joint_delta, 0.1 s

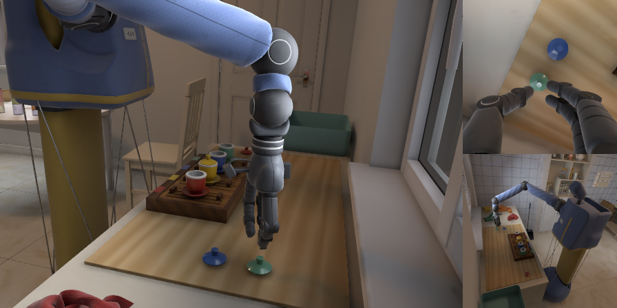R joints 107 66 -127 87 -69 8 -1, 717 -677 97, -1 1 -100, -35 94 1, 22, tips 0 -23 177, 15 22 178, -15 22 178. Torso joints 754. Base. Camera 761 -1348 475, -16 94 -30, 98 18 4

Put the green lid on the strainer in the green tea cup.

R497499500496505494498501t500499500i500500500m500501500
